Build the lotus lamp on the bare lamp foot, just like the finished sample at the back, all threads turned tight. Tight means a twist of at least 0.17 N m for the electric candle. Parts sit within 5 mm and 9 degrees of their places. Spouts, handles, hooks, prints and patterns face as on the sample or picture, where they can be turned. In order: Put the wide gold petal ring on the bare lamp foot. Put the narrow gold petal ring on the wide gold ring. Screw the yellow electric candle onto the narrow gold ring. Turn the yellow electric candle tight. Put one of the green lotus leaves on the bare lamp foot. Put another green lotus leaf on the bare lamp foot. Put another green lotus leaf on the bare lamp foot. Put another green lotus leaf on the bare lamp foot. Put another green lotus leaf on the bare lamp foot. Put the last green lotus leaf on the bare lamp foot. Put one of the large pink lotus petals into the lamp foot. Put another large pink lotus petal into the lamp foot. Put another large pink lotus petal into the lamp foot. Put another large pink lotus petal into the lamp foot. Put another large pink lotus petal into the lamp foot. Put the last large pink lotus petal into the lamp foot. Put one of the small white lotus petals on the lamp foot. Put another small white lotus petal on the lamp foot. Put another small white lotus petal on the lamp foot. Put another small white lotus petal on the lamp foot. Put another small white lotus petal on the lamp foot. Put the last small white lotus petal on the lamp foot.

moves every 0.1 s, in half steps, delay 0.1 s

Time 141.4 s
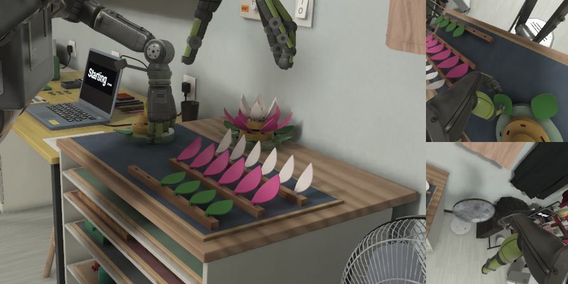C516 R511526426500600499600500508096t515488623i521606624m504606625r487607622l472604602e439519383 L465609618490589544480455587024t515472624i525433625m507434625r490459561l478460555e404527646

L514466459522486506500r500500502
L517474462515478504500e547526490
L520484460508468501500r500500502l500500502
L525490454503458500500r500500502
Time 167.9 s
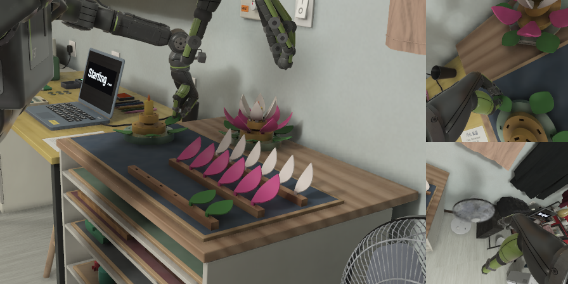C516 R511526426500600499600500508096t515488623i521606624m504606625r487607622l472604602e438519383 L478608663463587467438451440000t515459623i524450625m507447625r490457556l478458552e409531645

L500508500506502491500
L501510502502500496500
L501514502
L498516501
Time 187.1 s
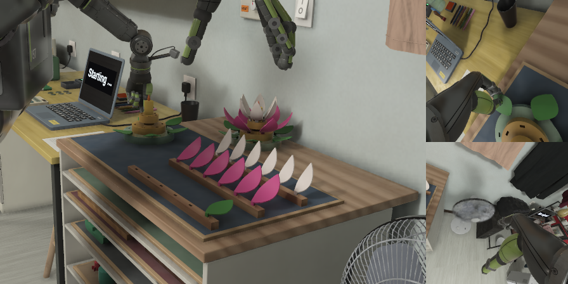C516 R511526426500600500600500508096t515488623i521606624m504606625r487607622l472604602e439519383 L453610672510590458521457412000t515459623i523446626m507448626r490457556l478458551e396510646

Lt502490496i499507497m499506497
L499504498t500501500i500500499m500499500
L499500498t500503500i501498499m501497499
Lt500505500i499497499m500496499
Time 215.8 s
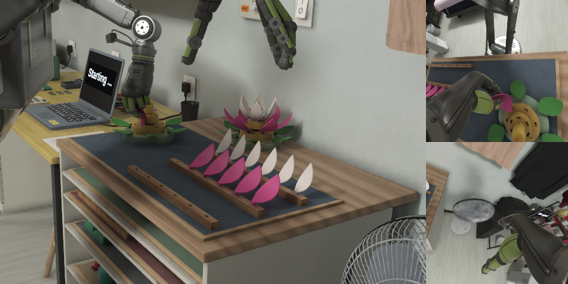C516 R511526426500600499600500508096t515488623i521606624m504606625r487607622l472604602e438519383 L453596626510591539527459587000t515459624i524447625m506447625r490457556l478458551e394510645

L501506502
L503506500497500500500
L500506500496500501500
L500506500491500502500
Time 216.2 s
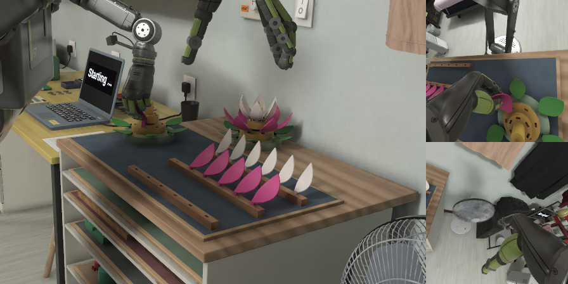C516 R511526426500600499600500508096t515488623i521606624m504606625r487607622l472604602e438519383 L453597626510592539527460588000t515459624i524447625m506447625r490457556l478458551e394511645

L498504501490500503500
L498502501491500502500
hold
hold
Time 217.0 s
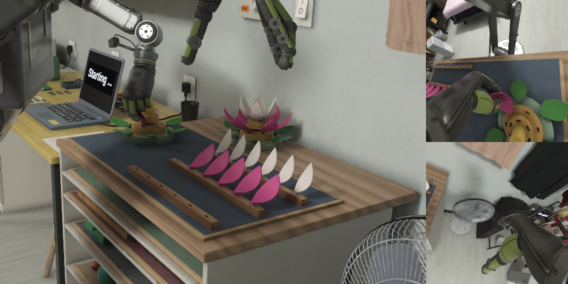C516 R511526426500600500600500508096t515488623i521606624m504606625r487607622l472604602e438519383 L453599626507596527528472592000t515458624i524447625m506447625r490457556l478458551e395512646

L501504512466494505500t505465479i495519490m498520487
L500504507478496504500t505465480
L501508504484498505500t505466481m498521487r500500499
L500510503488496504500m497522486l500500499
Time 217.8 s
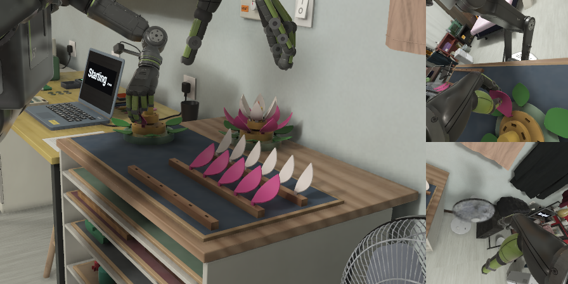C516 R511526426500600500600500508096t515488623i521606624m504606625r487607622l472604602e438519383 L453601627502600506522494597000t514457623i524447625m506446626r490457556l478458551e397515646

L496516498
L497512500
hold
hold
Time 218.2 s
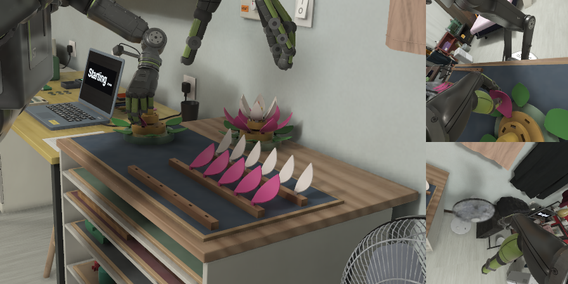C516 R511526426500600500600500508096t515488623i521606624m504606625r487607622l472604602e438519383 L453602626502600507522493597000t514457623i524447625m506446626r490457556l478458551e397516646

hold
Lt503482492i497511496m499513493
L498508501t500501500i500501500m500501500
L498504501t500502500i500498500m500498500
L498500501t500504500i500497499m499496499
Lt500511501i501490500m500490499r500501502l500501501
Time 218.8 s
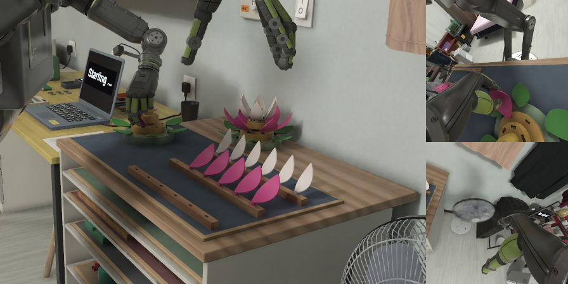C516 R511526426500600500600500508096t515488623i521606624m504606625r487607622l472604602e438519383 L453602626502600506522494597000t514458623i524444626m507444627r490457556l478458551e397516646

L499496498500500500500t501514501i500490499m499490498r501503503l501502505
L498492494508502497500i499494500m499494499r500502506l501501504
L496490491518504494500t501504501i499499500m500499500r500501504l501502504
L491486484528506494500t500500501l500501504
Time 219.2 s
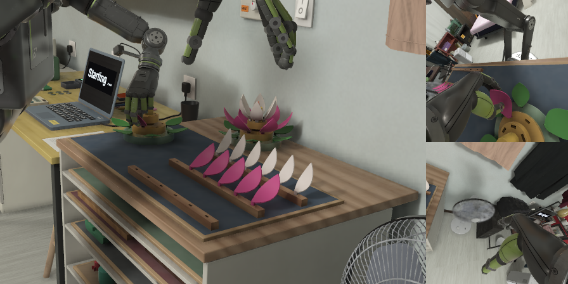C516 R512526426500600499600500508096t515488623i521606624m504606625r487607622l472604602e439519383 L453602626502600508523492597022t515471624i524435625m506434625r490460559l478460554e397515646

L491482482534506492500i500501500m500502500r500500502l500500504
L494478479537504490500t500499500m500501500r500500502
L496476475538500491500r500500502l501500502
L504476472534490492500r500500502
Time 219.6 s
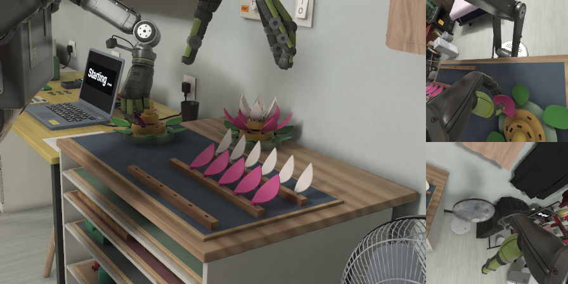C516 R511526426500600499600500508096t515488623i521606624m504606625r487607622l472604602e439519383 L452598623509594532525467591021t515471625i524435625m506435625r490460563l478461559e394509645

L514476472528480494500r500500502
L525482474515468496500r500500502
L535492476506458498500
L542498473503450500500
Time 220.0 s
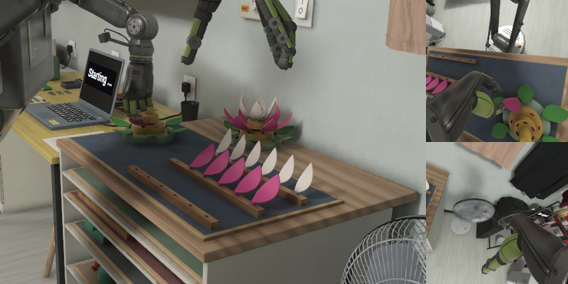C516 R511526426500600499600500508096t515488623i521606624m504606625r487607622l472604602e439519383 L455593618507586551511449585020t515471625i524435625m506435625r490460565l479461560e396513646

L550498467503442500500
L560498463503432500500
L563498460503428500500
L564498459503426500500
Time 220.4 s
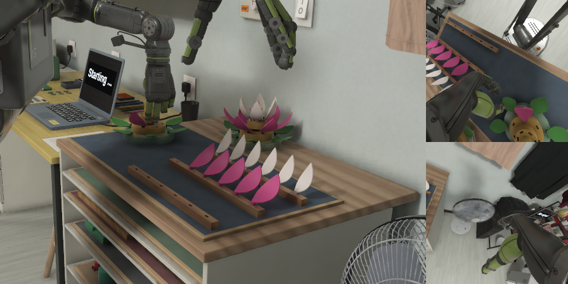C516 R511526426500600499600500508096t515488623i521606624m504606625r487607622l472604602e438519383 L466593611483585550474447581020t515471625i524435625m506435625r490460566l479461560e407529645

L564498459503424500500
L561498462503424500500
L560498463503424500500
L561498462502424499500e562530469
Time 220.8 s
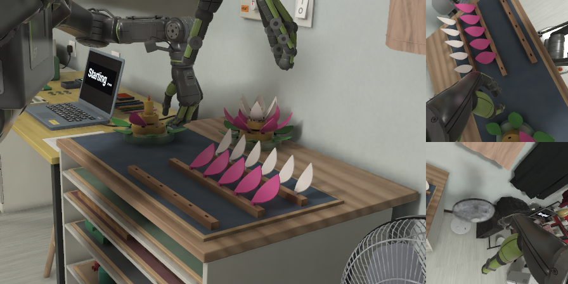C516 R512526426500600499600500508096t515488623i521606624m504606625r487607622l472604602e438519383 L479593601457584534435445553020t515471625i524435625m506435625r490460566l479461560e422544640

L561498462502426499500
L558496464501426502500
L556496465501426502500
L553498468500430500500
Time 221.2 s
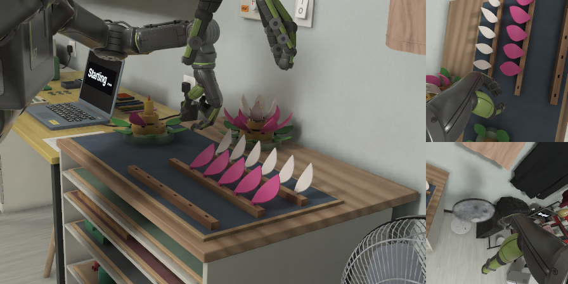C516 R512526426500600499600500508096t515488623i521606624m504606625r487607622l472604602e438519383 L492592591444583505418444509020t515471625i524435625m506435625r490460566l479461560e436551632

L547498470500438500500
L538498474500446500500e535504474
L532498479500456500500e529490486
L524498485500466500500e522492489
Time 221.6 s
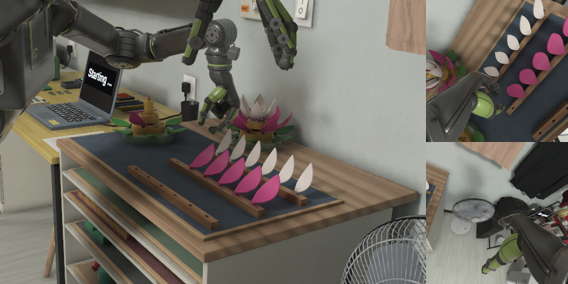C516 R512526426500600499600500508096t515488623i521606624m504606625r487607622l472604602e438519383 L503592583447582479424443470020t515471625i524435625m506435625r490460566l479461560e445554625

L516500488500474500500e516500488
L510506493500482500500
L505510496500492500500
L500508500
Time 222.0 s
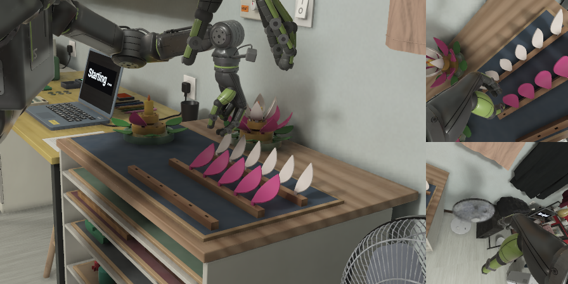C516 R512526426500600499600500508096t515488623i521606624m504606625r487607622l472604602e438519383 L508593580452582468432442454020t515471625i524435625m506435625r490460566l479461560e448553623

L498506501
hold
L497500500500498500500
hold
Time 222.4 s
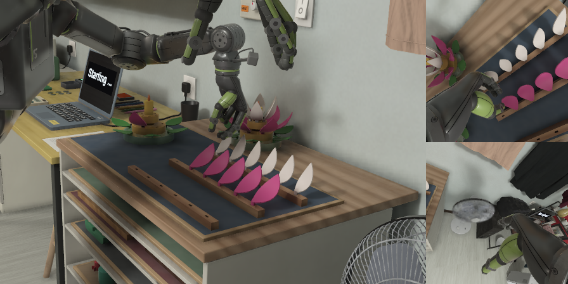C516 R512526426500600500600500508096t515488623i521606624m504606625r487607622l472604602e438519383 L509594580452582468432442454020t515471625i524435625m506435625r490460566l479461560e448553622

hold
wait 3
L498498504
hold
L497498502
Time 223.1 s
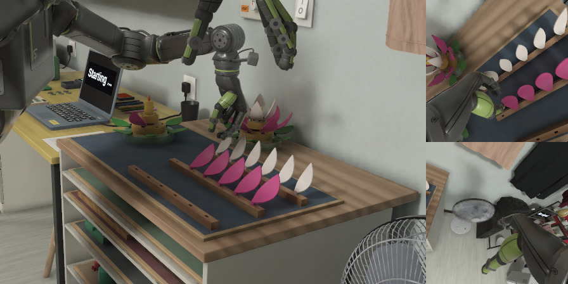C516 R512526426500600500600500508096t515488623i521606624m504606625r487607622l472604602e438519383 L509594580453582467433442453020t515471625i524435625m506435625r490460566l479461560e448554622

hold
hold
L496508498
L493518498500500497500
L491530494
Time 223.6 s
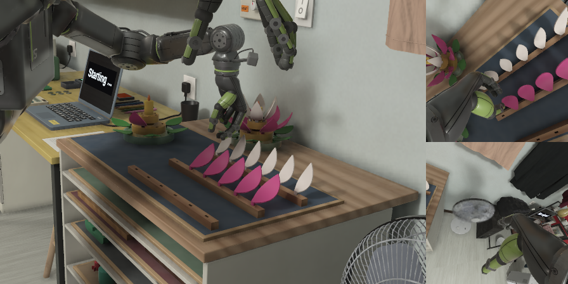C516 R512526426500600500600500508096t515488623i521606624m504606625r487607622l472604602e438519383 L508595580453582467433442453020t515471625i524435625m506435625r490460566l479461560e448554622

L488538494
L486536491
L486530491
L487526492
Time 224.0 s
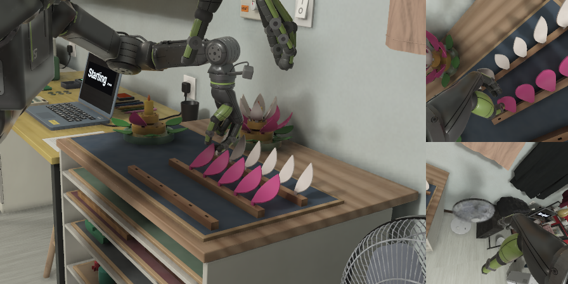C516 R512526426500600500600500508096t515488623i521606624m504606625r487607622l472604602e438519383 L506603578453582467432443453020t515471625i524435625m506435625r490460566l479461560e445557622

L487520492
L488514494
L492508496
hold
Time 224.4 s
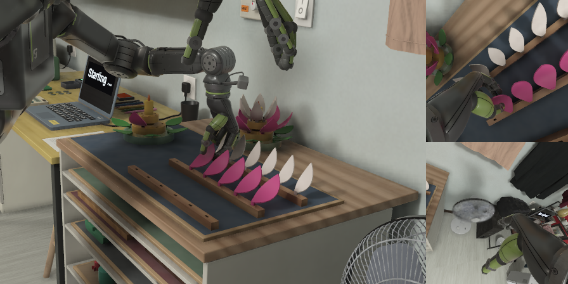C516 R512526426500600500600500508096t515488623i521606624m504606625r487607622l472604602e438519383 L504608576454582467432443453020t515471625i524435625m506435625r490460566l479461560e443559622

hold
hold
Lt500495500i500504500m500505500
hold
Lt500495500i500504500m500505500
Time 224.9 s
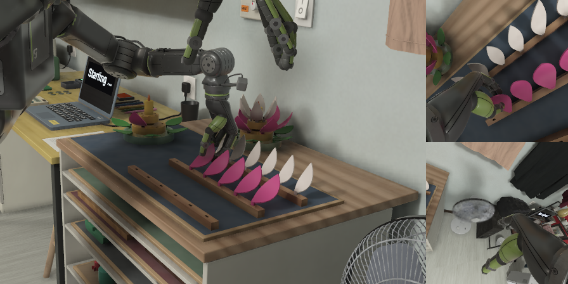C516 R512526426500600500600500508096t515488623i521606624m504606625r487607622l472604602e438519383 L503608576454582467432443453016t515468625i524438625m506438625r490460566l479461560e443560622

Lt500495500i500505500m500505500
Lt500495500m500505500
L498500501498500501500t500495500i500505500m500505500
Lt500495500i500505500m500506500
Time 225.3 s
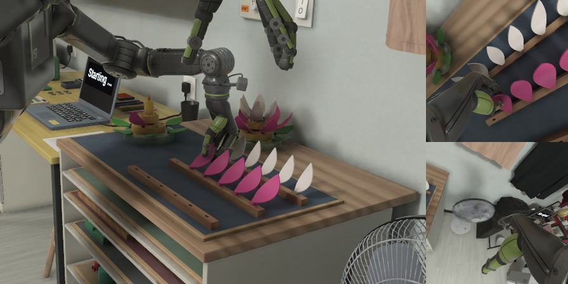C516 R512526426500600500600500508096t515488623i521606624m504606625r487607622l472604602e438519383 L503608576453582467432443453004t515462625i524443625m506444626r490460566l479461560e443560622

L498498501t500495500i500505500
Lt500496499i500501500m500502499
Lt501489496i499503498m499504497r500500498l500500498
L497494502t502483493i498506497m499507495r500500497
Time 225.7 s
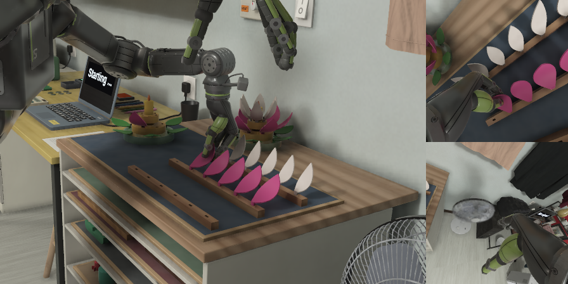C516 R512526426500600500600500508096t515488623i521606624m504606625r487607622l472604602e438519383 L504608576453582467433443454000t515460625i524446626m507446626r490460566l479461560e443560622

L496488505500502500500t502482493i498507497m499509495r500500497l501500497
L494478512502508496500i498508497r500500497
L488470521504516495500r500500497l501499497
L481472534504524495500r500500497
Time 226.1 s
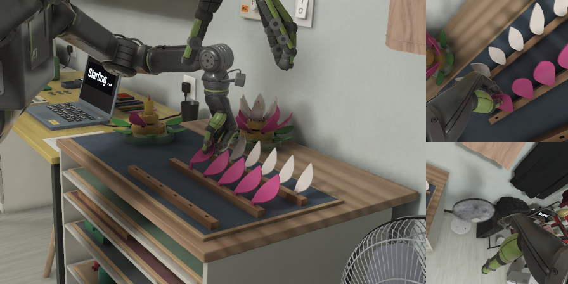C516 R512526426500600500600500508096t515488623i521606624m504606625r487607622l472604602e438519383 L503605578453583470430444456000t515458624i523446625m506447625r490460562l479461557e443559623

L475478544502534496500r500500497l500500498
L466482555502544496500r500499497l500500498
L459482566499554496500
L450480577499564496500r500499498l500499498
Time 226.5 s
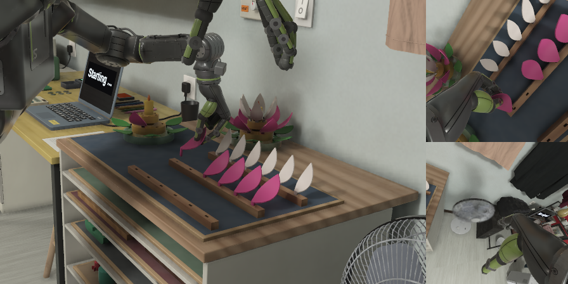C516 R512526426500600500600500508096t515488623i521606624m504606625r487607622l472604602e438519383 L497601589450585486418448477000t515458624i523446625m506447625r490459558l479460554e437553630

L445478586501570494500
L443476590498574494500
L444476589498574494500r499499499l500499499
L448478581498568494500
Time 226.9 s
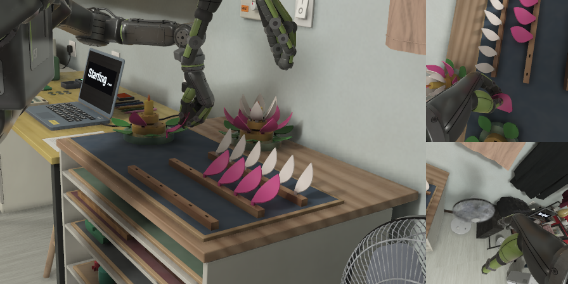C516 R511526426500600500600500508096t515488623i521606624m504606625r487607622l472604602e438519383 L485596609453588512416452523000t515458624i523446625m506447625r490459557l479460552e421542641

L453480570496560495500
L460484560498548497500
L469488548498540497500
L476492535499530498500
